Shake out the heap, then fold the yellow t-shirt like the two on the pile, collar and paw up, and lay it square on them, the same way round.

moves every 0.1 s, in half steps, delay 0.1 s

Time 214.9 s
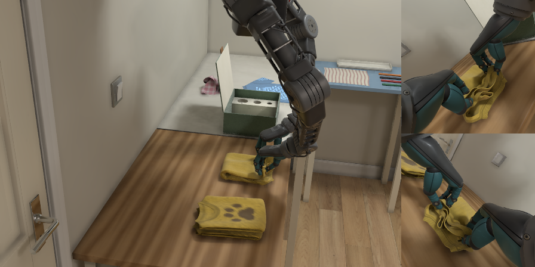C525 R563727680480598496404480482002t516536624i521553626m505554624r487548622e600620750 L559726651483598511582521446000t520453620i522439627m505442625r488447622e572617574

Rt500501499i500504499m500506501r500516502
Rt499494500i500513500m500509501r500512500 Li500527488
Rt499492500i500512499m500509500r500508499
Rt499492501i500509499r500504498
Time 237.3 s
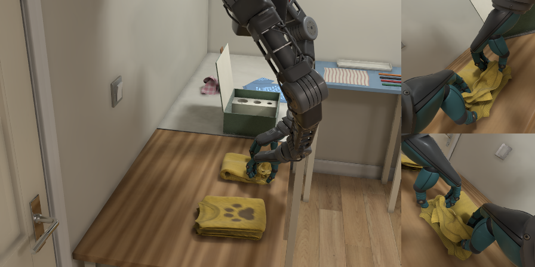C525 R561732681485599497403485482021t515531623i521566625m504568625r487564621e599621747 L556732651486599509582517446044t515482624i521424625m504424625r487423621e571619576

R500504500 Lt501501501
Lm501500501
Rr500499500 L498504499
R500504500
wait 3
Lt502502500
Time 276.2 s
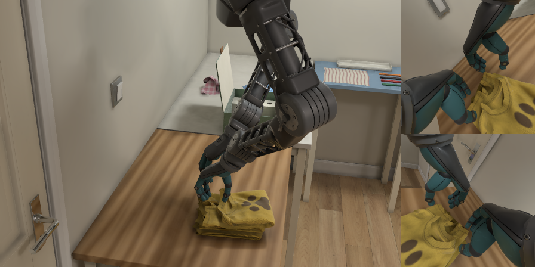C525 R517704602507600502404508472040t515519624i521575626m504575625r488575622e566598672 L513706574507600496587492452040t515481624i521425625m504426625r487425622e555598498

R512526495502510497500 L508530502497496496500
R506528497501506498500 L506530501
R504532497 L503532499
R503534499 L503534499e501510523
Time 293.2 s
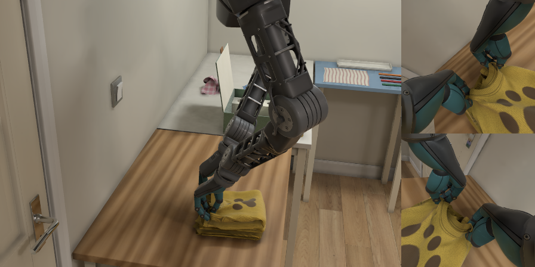C525 R513717602513599503403514479000t513549620i521557626m503559626r488550622e560604665 L509717570512599495592486463000t516454621i523442626m504445624r487449622e553603504

R484498496498498508500t506520489i499480491m501489495r500502500 L483498506503500506500t503477488i497520491m501506497r500499500
R482498495497498510500t504503498i499493496m501496497r500508500 L483498506504500509500t501494497i497509496m500499499r500493500
R489498499499500511500t503488503i501502499m501501499r500511500 L491500504506500510500t499510502i498499499m500494501r500490500
R496500500499500511500t504478504i503509500m502507499r500515500 L497500501506502510500t499518503i497492499m500489501r501491499e515496510
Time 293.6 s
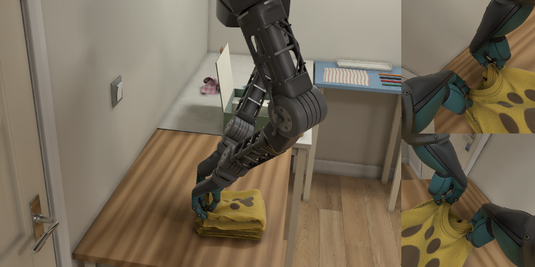C525 R510717601508600502403508478000t511548620i519557625m503559626r488554622e559604665 L506717572508600497593491463000t516455621i523442626m504444624r487445622e553603505

R498498499497498510500t504480505i502507501m501505500r500507500 L495498502503502511500i499494500m500492502r500493500
R496498500497498510500t501481502i501511500m500509500r500508500 L495498502503500511500t500516502i499490501m500491501r500491500
R496498500498498512500t500493501i500505500m500505500 L496498503504500509500t500507500m500495500
R497498498498500512500t499495500i500506500m500506500r500507500 L497498501504500509500t500506500i500494500m500494500r500492500
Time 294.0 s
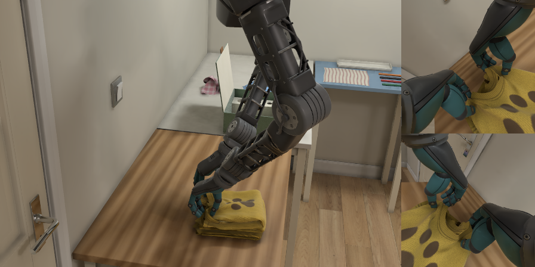C525 R509717601501600500403501477026t516525625i521567625m504566625r488566622e559604665 L505717572501600500593499462026t515474624i521433626m504433626r487434622e555602507

R495498497499498511500t499498500i500504500m500504500 L495496502505502512500
R488498500497498510500t500496500i500505500m500505500r500506500 L489496503505502512500t500504500i500495500m500495500r500495500
R482496499497498510500t500496500i500504500m500504500 L481496501504502509500t500505500i500495500m500495500r500495500
R478496502496500511500t500495500i500505500m500505500r500505500 L478496502504500509500t500505500i500495500m500495500r500495500
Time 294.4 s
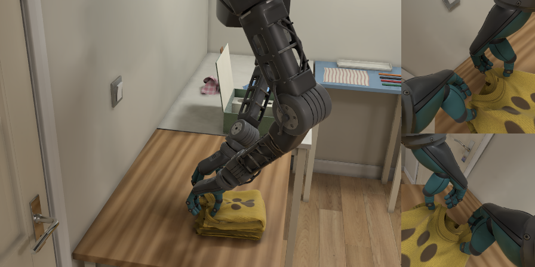C525 R507716601493600498403493476036t515521625i521572625m504572625r488573622e558605666 L503716572493600503592507461036t515479624i521428625m504428625r487427622e554602506

R478494502498500512500t500495500i500505500m500505500r500504500 L478496502506500510500t500505500i500495500m500495500r500495500
R480496503499498511500t500495500i500505500m500505500r500505500 L479496500506500510500t500504500i500496500m500496500r500496500
R478494502499498511500 L477494501504500509500t500503500
R480496503497498510500 L481496501504502509500
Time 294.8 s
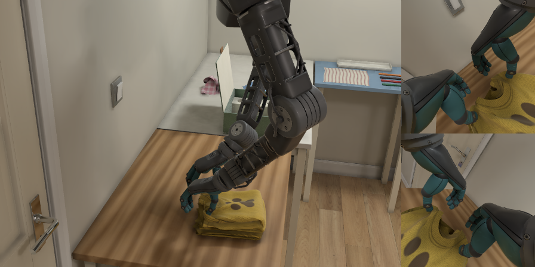C525 R502715601486599497404485475048t515516625i521578625m504578625r487579622e556605667 L499715573487599506591515462047t515484624i521422625m504422625r487421622e552603505

R484498500497500510500 L484498500503502511500
R483500502 L483500497
R481498501 L484500500
R482500504 L481500501
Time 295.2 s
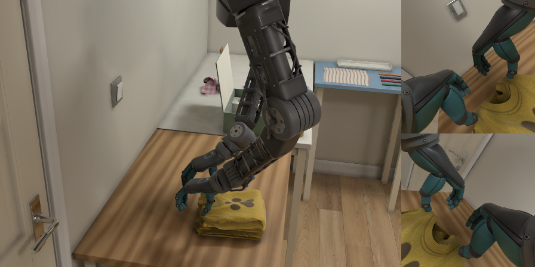C525 R499715601480598495405480475049t515515625i521579625m504579625r487580622e554606667 L496715573482598508590520461049t515485624i521421625m504421625r487421622e549604504

R482500504 L481500501
R483500502 L482500499
R485498503 L484498500
R486494504501498498500 L486494501501500498500
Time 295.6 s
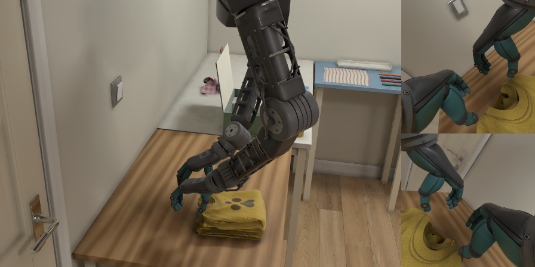C525 R495714602480598495405480475049t515515625i521579625m504579625r487580622e553607667 L491715573482598508590520461049t515485624i521421625m504421625r487421622e548605505

R489488503502498497500 L488488500498502495500
R493478505502496492500 L492478498496502491500
R499470506502496488500 L496468495494504490500
R505460507504494484500 L504460493493506487500
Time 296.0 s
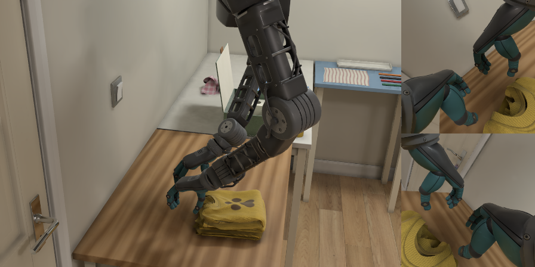C525 R493712603483598496405483474049t515515625i521579625m504579625r487580622e554606668 L489712573485599507590517460049t515485624i521421625m504421625r487421622e550604505

R514454503505494482500 L510454490493508484500
R522450501505492482500 L521450487492508482500
R532452500507492483500 L531452485490508481500
R540456497507492483500 L542456487491508483500
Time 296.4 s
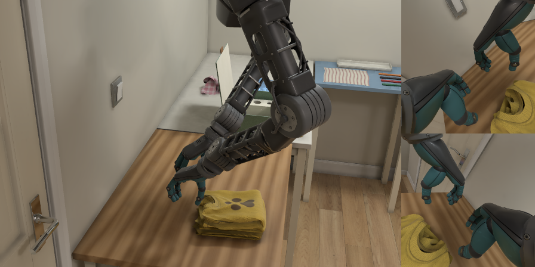C525 R497702604497600499405496468050t515515625i521579625m504579625r487580622e560601675 L493702570497600502589504455049t515485624i521421625m504421625r487421622e552599494

R546462496506494485500 L545462488493506484500
R539472496504496489500 L538472489494504490500
R527482497 L527484492497502494500
R513492498501498498500 L516494495
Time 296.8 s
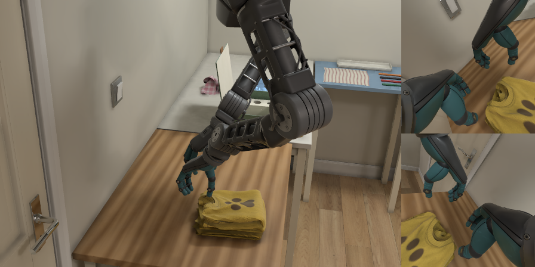C525 R506695603506600503407506465050t515515625i521579625m504579625r487580622e562598679 L501695568506600497587493452049t515485624i521421625m504421625r487421622e551595487

hold
hold
hold
hold
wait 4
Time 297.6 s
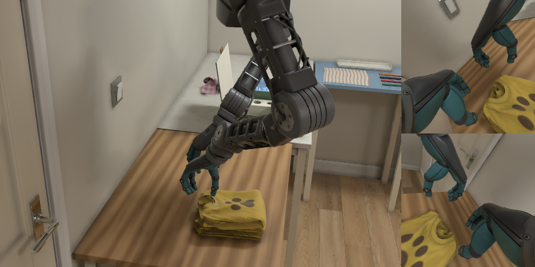C525 R507694603506600503407507464050t515515625i521579625m504579625r487580622e563598679 L502695567507600497587493452049t515485624i521421625m504421625r487421622e552595487

R502488508499502502500 L508494502502496505500
R504472518497502505500 L519490506503492511500
R508456532497502510500 L537486511507488516500e570474530
R506446542496504511500 L542486512511484522500e582468541
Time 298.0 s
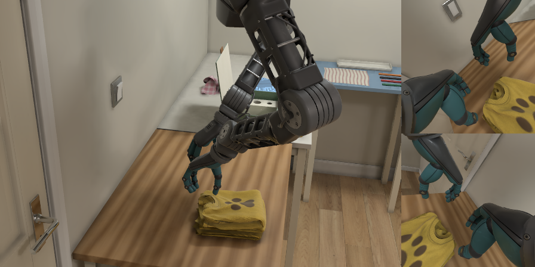C525 R507689606503600501406503465050t515515625i521579625m504579625r487580622e565595683 L505693569500600499590499456049t515485624i521421625m504421625r487421622e559592490

R507440550495504513500 L549488511511482525500
R506442551495504513500 L551490512509482525500
R503444552497504514500 L548494513508482527500
R503446552496502511500 L547496515508482527500
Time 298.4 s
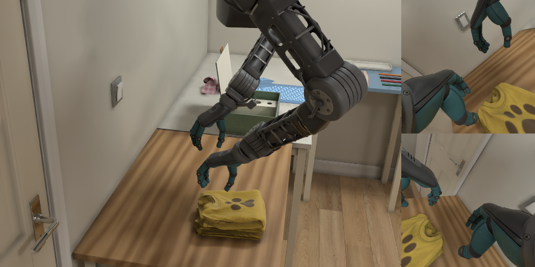C525 R508677615494600498405494468050t515515625i521579625m504579625r487580622e569585694 L515691571483598505593518468049t515485624i521421625m504421625r487421622e570587497

R501448556497502510500 L547500515508482527500
R499450559497500510500 L546502516506482526500
R497452560498500508500e472446567 L547504515506482526500
R494456561498500508500e448450574 L544504515507484524500
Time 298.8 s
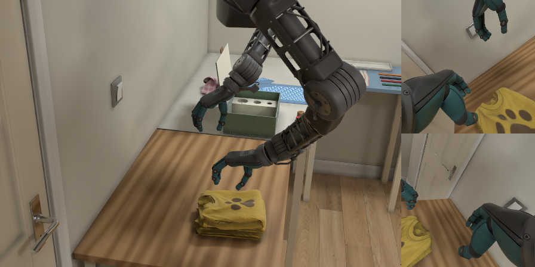C525 R508667626488599495406487468050t515515625i521579625m504579625r487580622e567573707 L524691574464593507591536480049t515485624i521421625m504421625r487421622e570590502

R492464551498500508500e441460566 L534506512504486521500
R496474537e457468545 L526506507503490515500
R498488520e479482521 L516502504501494507500
Re494494506
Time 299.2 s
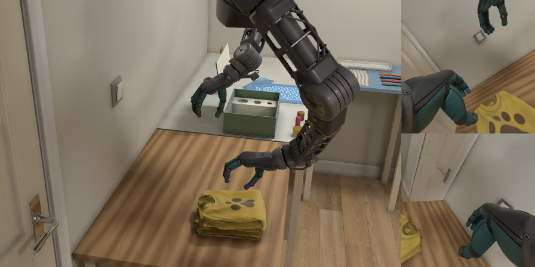C525 R507661634484599494407483469050t515515625i521579625m504579625r487580622e559567716 L529692576454588507588547488049t515485624i521421625m504421625r487421622e570593509

hold
L500502500500500500500
hold
L500500500
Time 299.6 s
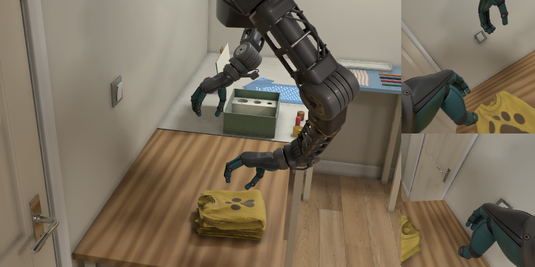C525 R507661634484599494407483469050t515515625i521579625m504579625r487580622e558566717 L529692576453588506587547488049t515485624i521421625m504421625r487421622e570593510

Lt504498501i500496500m500499500
Lt528484499i501481498m500487502r500495501
Lt549462487i503459490m500461499r499483500
Lt550441469i505450480m500441487r497460494
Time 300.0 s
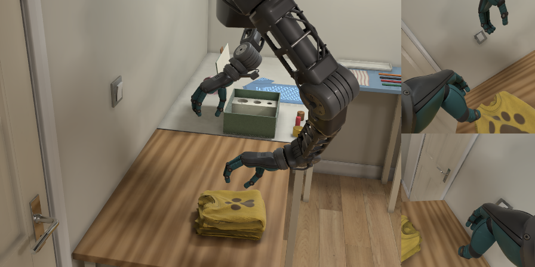C525 R507661634484599494407483469050t515515625i521579625m504579625r487580622e558566717 L529692576453588506588547488053t542472624i522402624m504406628r487415622e570593510

Lt523432456i505459478m501443477r496449483
Lt494443460m501464478r496457480
Lt485467476i501490492m500486489
Lt487486490i500493493m500494494r499490491
